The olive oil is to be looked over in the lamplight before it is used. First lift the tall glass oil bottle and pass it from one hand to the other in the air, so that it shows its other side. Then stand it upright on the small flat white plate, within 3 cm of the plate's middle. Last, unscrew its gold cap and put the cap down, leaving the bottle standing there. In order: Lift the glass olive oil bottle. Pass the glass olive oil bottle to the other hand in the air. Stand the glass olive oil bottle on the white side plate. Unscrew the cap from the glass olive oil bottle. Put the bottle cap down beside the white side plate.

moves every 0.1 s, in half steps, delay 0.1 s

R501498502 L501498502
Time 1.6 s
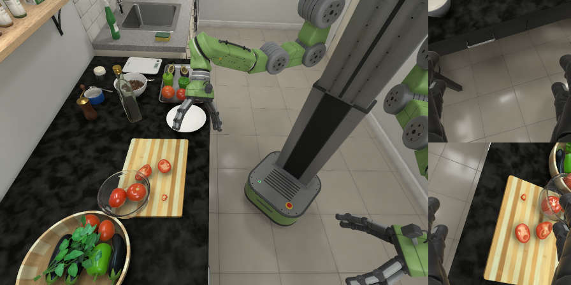C552 R490634372495574433408471475126t518426647i518574647m482574647r482426647e561610443 L582634277424564513527514595126t518574647i518426647m482426647r482574647e652605343

R498498508500502500500t500506500i500494500m500494500r500506500
R490496518497506499500t500512500i500489500m500489500r500511500e496512505 Le498498497
R475492536494514499500t500505501i500494502m500494502r500506502
R460488557491522496500t500513503i500480504m500480504r500520504
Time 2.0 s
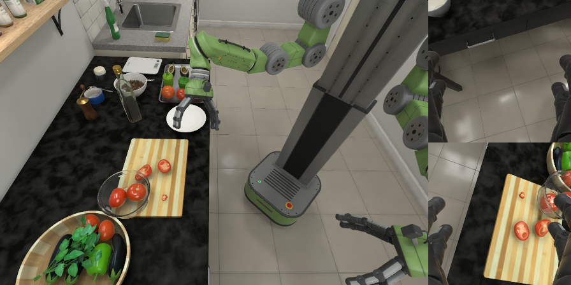C552 R487633376492573432406471480114t518435647i518565647m482565647r482435647e561611445 L582634277424564513527513595126t518574647i518426647m482426647r482574647e652605343

R449484574488528496500t500500499i500498499m500498499r500502499
R440484586486532497500i500501498m500501498r500499498
R436482591486534497500t500497498i500506497m500506497r500494497
R434482592486536497500t500505501i500493501m500493501r500507501
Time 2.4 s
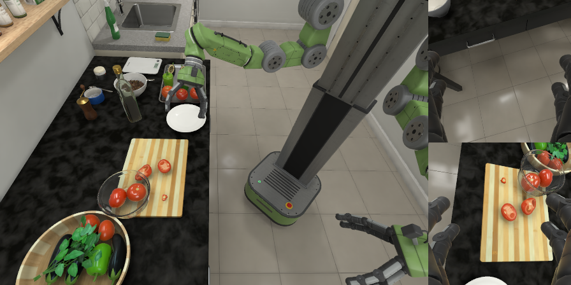C552 R475630392479567429404473503110t518436647i518562647m482562647r482438647e560612451 L582634277424564513527514595126t518574647i518426647m482426647r482574647e652605342

R434482592486536497500t500517502i500474501m500474501r500526501
R433482590485536495500t500500499i500501499m500501499r500499499
R435484589485536495500t500495499
R436484591488536496500
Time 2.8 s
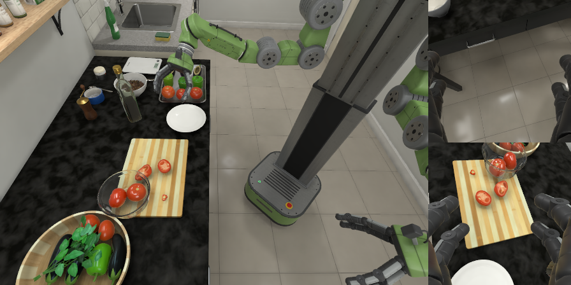C552 R462627409466561429406478527090t518444648i518550648m482550648r482450648e558611455 L582634277424564513527513595126t518574647i518426647m482426647r482574647e652605342

R436482591488536496500
R435480589486538497500
R435480589486538497500
R435482589486536497500
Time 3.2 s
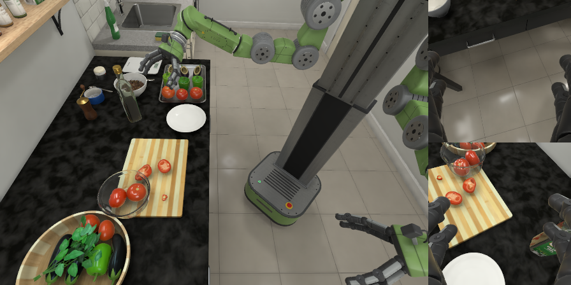C552 R446623430448555435417487555108t518438647i518562646m482562646r482438646e552609462 L582634277424564513527514595126t518574647i518426647m482426647r482574647e652605342

R435482589486536497500
R435482589488538496500
R439482584488536496500
R445482576489532497500
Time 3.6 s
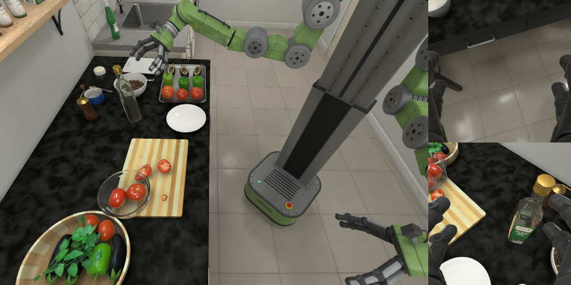C552 R431619449435552445433496574108t518438647i518562646m482562646r482438646e546605468 L582634277424564513527514595126t518574647i518426647m482426647r482574647e652605342

R458486558492526498500
R474490537496518500500
R485494518498510501500
hold
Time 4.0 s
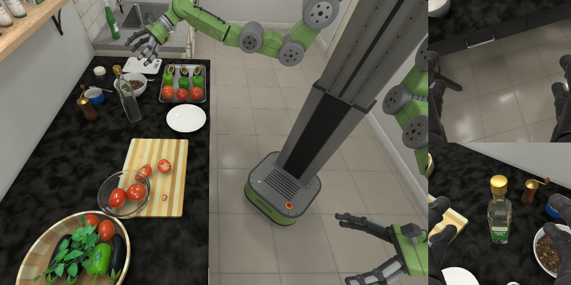C552 R425617458429550451443500582108t518438647i518562646m482562646r482438646e543604470 L582634277424564513527514595126t518574647i518426647m482426647r482574647e652605342

R503498501
R504498500
hold
hold
hold
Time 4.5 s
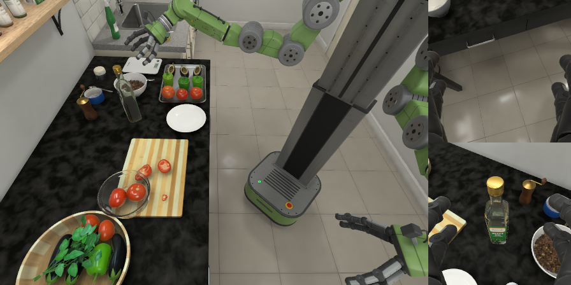C552 R424617458428550452444500583108t518438647i518562646m482562646r482438646e542603471 L582634277424564513527514595126t518574647i518426647m482426647r482574647e652605342

R506496499
hold
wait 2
R500506500t500505499i500496500m500496500r500504500
R498516497t500506499i500490500m500490500r500510500
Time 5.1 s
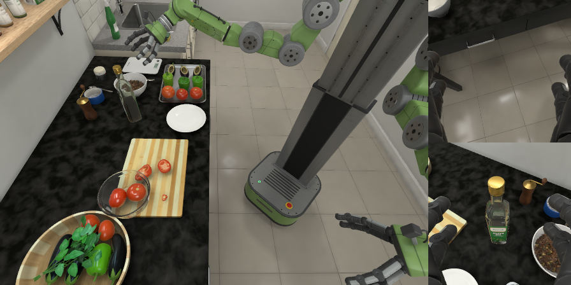C552 R424617458428550452444500583108t518438647i518562646m482562646r482438646e543603470 L582634277424564513527514595126t518574647i518426647m482426647r482574647e652605342

R493534493500498500500i500494500m500494500r500506500
R487550487t500503500i500494500m500494500r500506500
R480568482498498501500i500496500m500496500r500504500
R476580480498498501500
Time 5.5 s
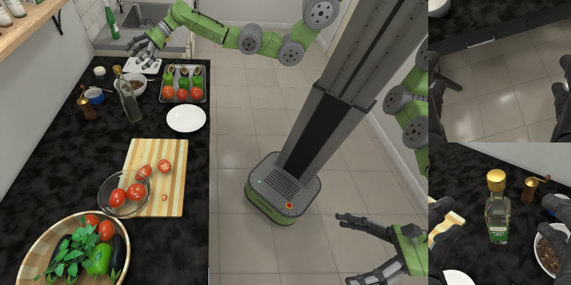C552 R422624456429550451443500582095t518444646i518555646m482555646r482445646e541606470 L582634277424564513527514595126t518574647i518426647m482426647r482574647e652605342

R474582476500498500500t500503500
R473576475500498500500t500504500
R471564476i500493501m500494501r500506501
R468554475501500502500t500501500i500499500m500500501r500500501
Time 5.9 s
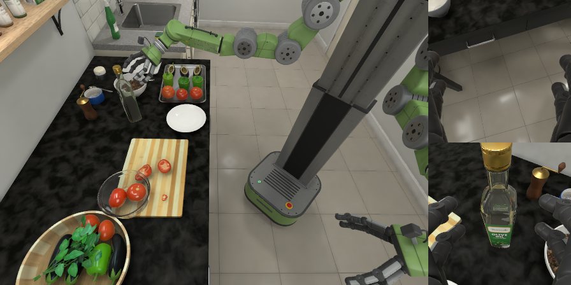C552 R416643451430550449441501581088t518447646i518551646m482551646r482449646e535609468 L582634277424564513527514595126t518574647i518426647m482426647r482574647e652605342

R468542475501500502500t500501500i500501500m500501500r500499500
R471534476
R476526480i500502500
R481520484
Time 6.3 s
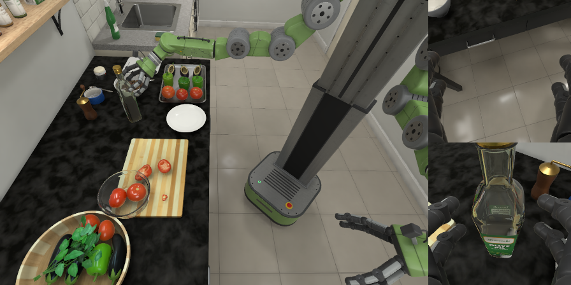C552 R409652445430550449441501581086t518449646i518551647m482551647r482449647e527608467 L582634277424564513527514595126t518574647i518426647m482426647r482574647e652605343

R487512489
R493506493
hold
hold
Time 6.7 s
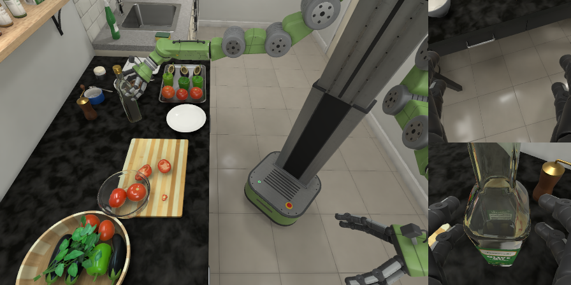C552 R405655443430550449441500581086t518449646i518551647m482551647r482449647e525607466 L582634277424564513527514595126t518574647i518426647m482426647r482574647e652605343

hold
Rt500504500i500497500m500497500r500503500
Rt500506500i500495500m500495500r500505500
Rm500495500r500505500
Ri500495500m500495500r500505500
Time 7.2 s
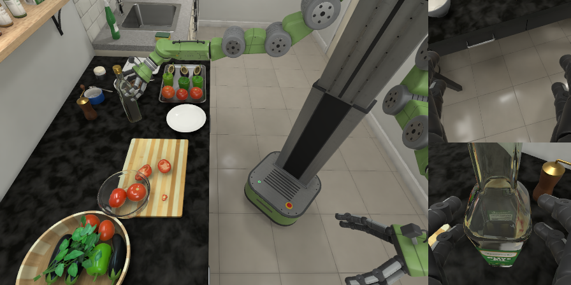C552 R405655443430550449441500581079t518453646i518548647m482548647r482452647e525607466 L582634277424564513527514595126t518574647i518426647m482426647r482574647e652605343

Ri500495500m500495500r500505500
Rt500501500i500495500m500495500r500505500
Rt500502500i500495500m500495500r500505500
Rt500504500i500495500m500495500r500505500
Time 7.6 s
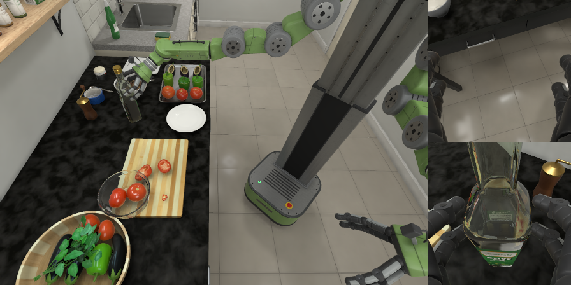C552 R405655443430550449441500581072t518455646i518543647m482543647r482457647e525607466 L582634277424564513527514595126t518574647i518426647m482426647r482574647e652605343

Rt500505500i500495500m500495500r500505500
Rt500505500i500495500m500495500r500505500
Rt500505500i500495500m500495500r500505500
Rt500505500i500499500m500495500r500501500
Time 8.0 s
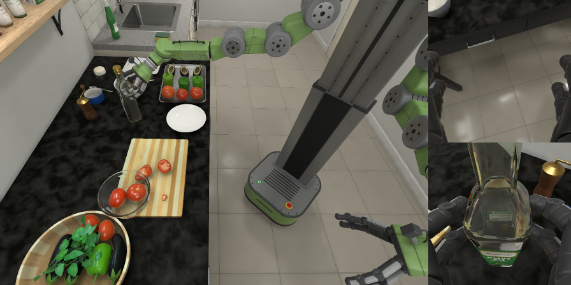C552 R405655443430550449441500581062t518460646i518538647m482538647r482462647e525607466 L582634277424564513527514595126t518574647i518426647m482426647r482574647e652605343

Rt500505500i500501500m500499500r500499500
Rt500505500
Rt500509498i500484497m500485497r500516497
Rt500519495i500468491m500469491r500531492
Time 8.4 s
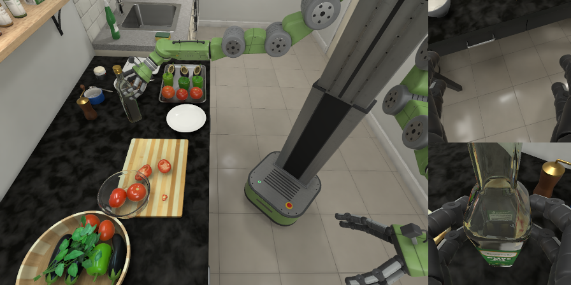C552 R406655443430550449441500581058t518464646i518538647m482537647r482462646e525607466 L582634277424564513527514595126t518574647i518426647m482426647r482574647e652605343

Rt500528491i500457484m500457484r500541485
Ri500459485m500459485r500540486
hold
Ri500460486
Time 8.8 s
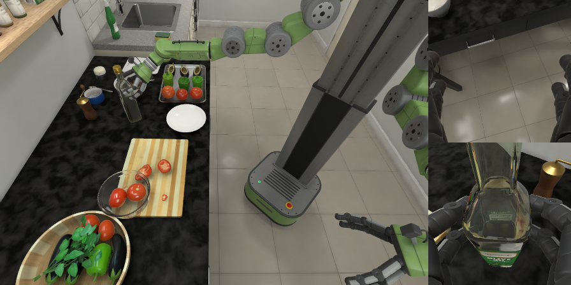C552 R405655443430550449441500581054t518465646i518536646m482535646r482464646e525607466 L582634277424564513527514595126t518574647i518426647m482426647r482574647e652605343

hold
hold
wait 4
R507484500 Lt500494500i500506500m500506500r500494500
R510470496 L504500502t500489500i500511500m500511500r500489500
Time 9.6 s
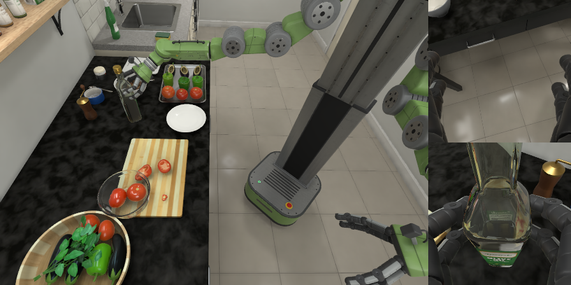C552 R405655443430550449441500581054t518465646i518536646m482535646r482464646e525607466 L582634277424564513527514595126t518574647i518426647m482426647r482574647e652605343

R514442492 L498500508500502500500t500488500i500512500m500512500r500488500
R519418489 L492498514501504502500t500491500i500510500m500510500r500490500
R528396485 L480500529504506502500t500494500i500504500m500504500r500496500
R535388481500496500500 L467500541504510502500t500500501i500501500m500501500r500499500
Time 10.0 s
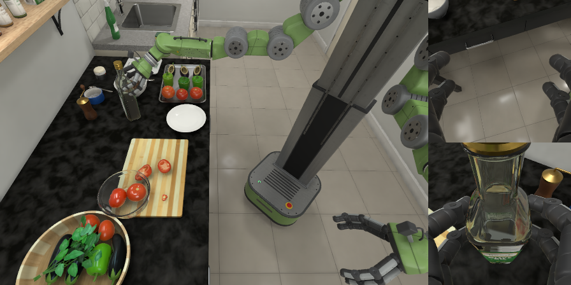C552 R408644442430550449442500581054t518465646i518535646m482535646r482464646e530605465 L580634279424563515529513595104t518560647i518440647m482440647r482560647e651605344

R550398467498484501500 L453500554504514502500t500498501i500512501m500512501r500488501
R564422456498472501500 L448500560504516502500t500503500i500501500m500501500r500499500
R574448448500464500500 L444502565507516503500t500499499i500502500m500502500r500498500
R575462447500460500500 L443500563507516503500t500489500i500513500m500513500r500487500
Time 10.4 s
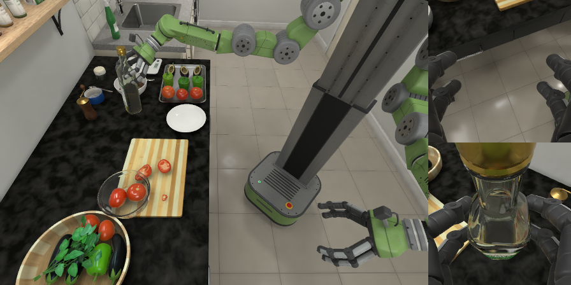C552 R419627434437550441432500573054t518465646i518535646m482535646r482464646e536603463 L569634291425562524538511592098t518560648i518445647m482445647r482555647e646605347

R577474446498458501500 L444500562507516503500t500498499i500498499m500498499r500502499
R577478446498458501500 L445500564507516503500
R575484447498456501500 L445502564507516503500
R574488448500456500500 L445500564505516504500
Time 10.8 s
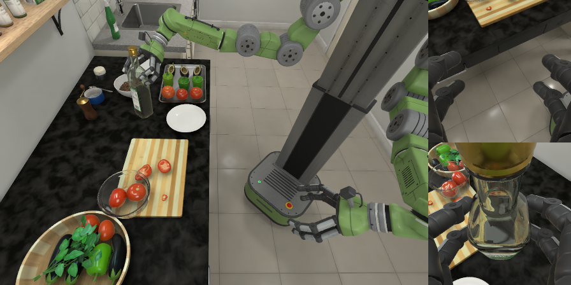C552 R434623422456550426414500551054t518465646i518535646m482535646r482464646e539603462 L557635305428560535548507587096t518557647i518445647m482445647r482555647e641606349

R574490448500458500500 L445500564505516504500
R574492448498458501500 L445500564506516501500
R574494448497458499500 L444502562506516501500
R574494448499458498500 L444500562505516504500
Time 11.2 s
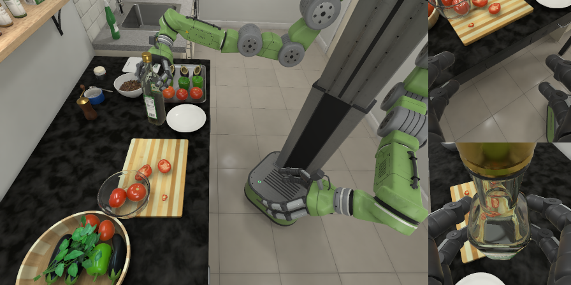C552 R449622411479550416403499524054t518465646i518535646m482535646r482464646e540601460 L544635318432557546558505581099t518558646i518443646m482443646r482557646e634605350

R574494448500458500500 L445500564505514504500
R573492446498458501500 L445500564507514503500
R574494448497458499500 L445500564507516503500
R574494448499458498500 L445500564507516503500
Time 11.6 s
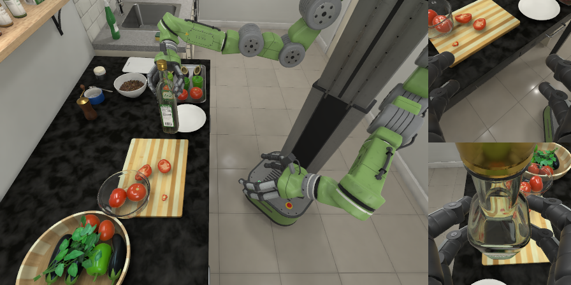C552 R464622400503550414400500496054t518465646i518535646m482535646r482464646e540599456 L532636332437554555567502574099t518558646i518443646m482443646r482557646e626604351

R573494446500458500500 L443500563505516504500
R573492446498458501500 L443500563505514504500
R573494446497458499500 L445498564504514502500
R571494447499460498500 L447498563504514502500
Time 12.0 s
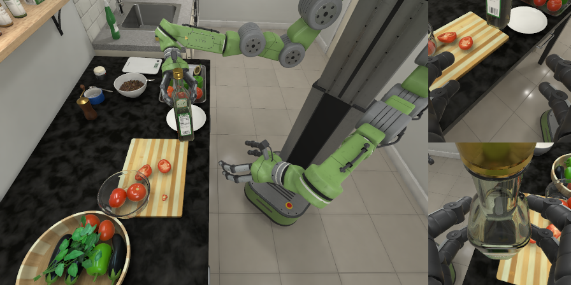C552 R479622389528550418405500468054t518465646i518535646m482535646r482464646e539596450 L519636346443551565575501566099t518558646i518443646m482443646r482557646e616602352

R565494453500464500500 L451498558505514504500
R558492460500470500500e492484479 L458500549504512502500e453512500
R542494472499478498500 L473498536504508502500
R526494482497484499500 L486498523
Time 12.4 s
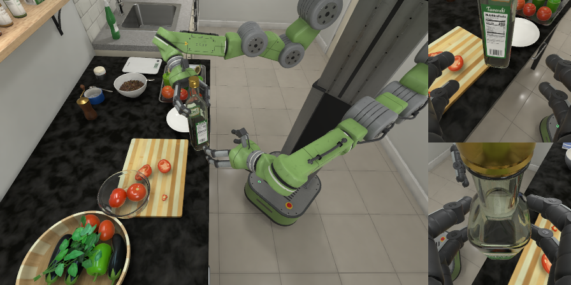C552 R492622380546550427415500447054t518465646i518535646m482535646r482464646e539593444 L508637357449548572581500558099t518558646i518443646m482443646r482557646e607602353

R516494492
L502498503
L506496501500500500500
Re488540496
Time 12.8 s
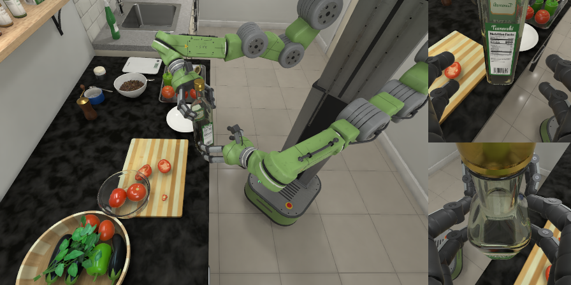C552 R494622379550550429418500443054t518465646i518535646m482535646r482464646e538593443 L507637359449547572582500558099t518558646i518443646m482443646r482557646e606602353

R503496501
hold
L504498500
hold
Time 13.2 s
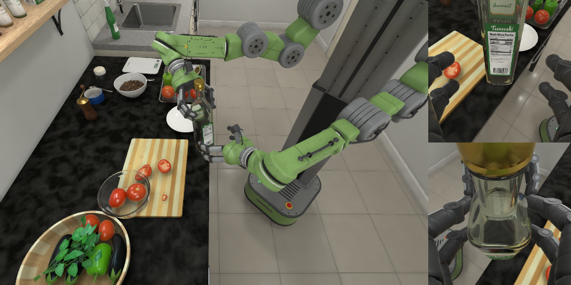C552 R494622379550550429418500443054t518465646i518535646m482535646r482464646e538593443 L507636359450547572582500557099t518558646i518443646m482443646r482557646e606602353

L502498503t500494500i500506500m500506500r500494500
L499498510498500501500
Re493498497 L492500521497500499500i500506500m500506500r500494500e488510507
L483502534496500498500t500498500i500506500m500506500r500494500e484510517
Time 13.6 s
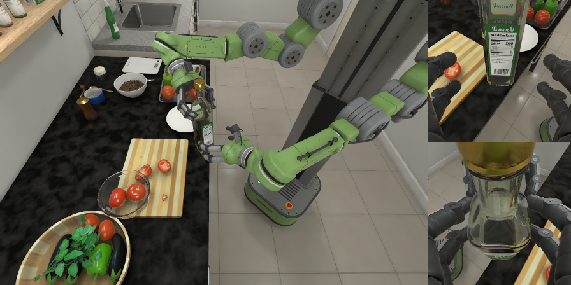C552 R494622379550550429418500443054t518465646i518535646m482535646r482464646e538593443 L506637360449547572582500557090t518553646i518447646m482447646r482553646e605603354

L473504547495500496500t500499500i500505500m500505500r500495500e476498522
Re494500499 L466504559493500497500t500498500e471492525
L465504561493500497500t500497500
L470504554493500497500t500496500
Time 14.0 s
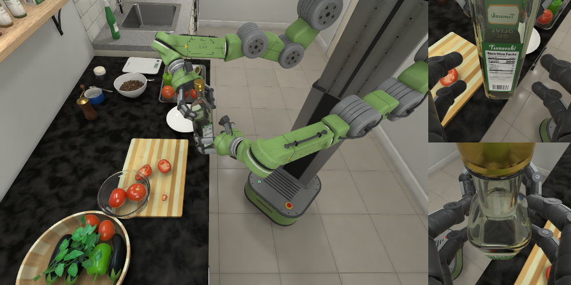C552 R494622379550550429418500443054t518465646i518535646m482535646r482464646e538593443 L499638370451551571582500557083t518551646i518452646m482452646r482548646e600602359

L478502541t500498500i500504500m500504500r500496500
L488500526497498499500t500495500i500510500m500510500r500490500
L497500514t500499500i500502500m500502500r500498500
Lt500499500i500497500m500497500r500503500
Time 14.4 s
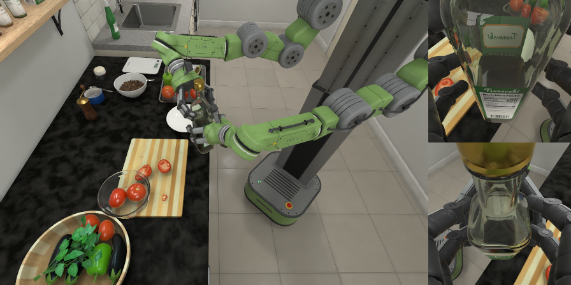C552 R494622379550550429418500443054t518465646i518535646m482535646r482464646e538593443 L494639378452554569582500557073t518547646i518458646m482458646r482542646e597601362

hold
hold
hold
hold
